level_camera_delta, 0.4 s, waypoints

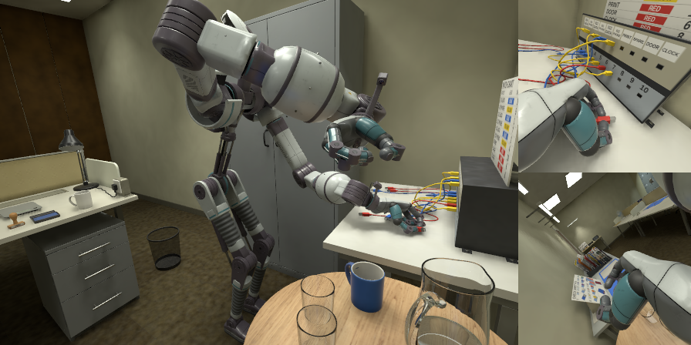R 186 93 397, 23 34 -91, -97 0 -24, 7, tips 24 39 133, 26 78 135, 9 54 93. L 541 465 835, 40 64 -66, -86 0 -52, 0, tips 25 -43 132, 27 -72 134, 9 -54 81. Base. Camera 1251, -2 24 97, 100 7 0

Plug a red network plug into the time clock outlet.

R500501500500501500501t500500500i500500500m500500499 L484501502500500500500t501501500i501500500m500500500 B500500500
